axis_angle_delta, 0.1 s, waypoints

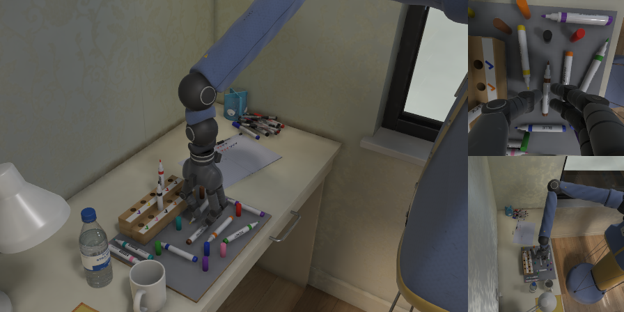R 685 -173 66, 0 0 -100, -100 6 0, 13, tips 0 -18 177, 15 17 178, -15 17 178. Base. Camera 151 670 922, 39 -74 -56, -88 -48 3

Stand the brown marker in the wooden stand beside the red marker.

position: 0.0 0.0 -2.5; gripper: 1.4; thumb: 0.0 0.0 0.0; middle: 0.0 0.0 0.0
base: 0.0 0.0 0.0
